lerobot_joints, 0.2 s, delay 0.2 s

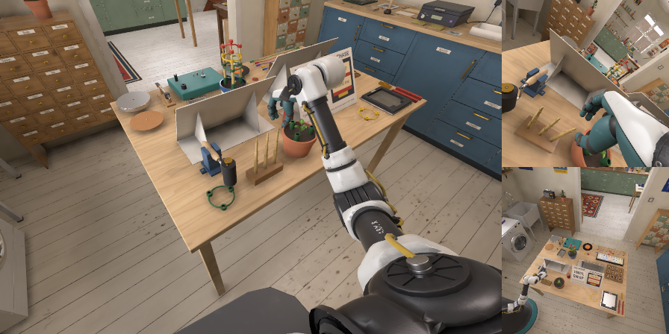R joints 35 35 98 40 -90 -2, 560 -397 241, 6 1 -100, 99 16 6, 30, tips 15 24 124, 24 69 125, 7 69 125, -10 40 66, -21 40 59. Torso joints 371. Base. Head -27 47. Camera 74 -41 671, 59 -31 -74, -45 -89 1
{"j1.pos": 35.4, "j2.pos": 35.1, "j3.pos": 98.1, "j4.pos": 40.4, "j5.pos": -90.2, "j6.pos": -2.4, "grip.pos": 31, "thumb_x.pos": 15.0, "thumb_y.pos": 24.0, "thumb_z.pos": 124.0, "index_x.pos": 23.9, "index_y.pos": 69.1, "index_z.pos": 125.2, "middle_x.pos": 6.5, "middle_y.pos": 69.4, "middle_z.pos": 125.1, "ring_x.pos": -10.2, "ring_y.pos": 40.4, "ring_z.pos": 66.2, "little_x.pos": -21.0, "little_y.pos": 39.5, "little_z.pos": 59.2, "t1.pos": 370.8, "forward.pos": 0.0, "left.pos": 0.0, "turn_left.pos": 0.0, "pan.pos": -27.0, "tilt.pos": 46.7}

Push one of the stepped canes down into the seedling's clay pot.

{"j1.pos": 33.4, "j2.pos": 34.9, "j3.pos": 97.5, "j4.pos": 40.0, "j5.pos": -87.8, "j6.pos": -2.8, "grip.pos": 15, "thumb_x.pos": 16.0, "thumb_y.pos": 38.0, "thumb_z.pos": 121.0, "index_x.pos": 22.9, "index_y.pos": 62.1, "index_z.pos": 124.2, "middle_x.pos": 6.5, "middle_y.pos": 62.4, "middle_z.pos": 123.1, "ring_x.pos": -10.2, "ring_y.pos": 40.4, "ring_z.pos": 64.2, "little_x.pos": -21.0, "little_y.pos": 39.5, "little_z.pos": 58.2, "t1.pos": 370.8, "forward.pos": 0.2, "left.pos": 0.0, "turn_left.pos": 0.0, "pan.pos": -27.0, "tilt.pos": 46.7}
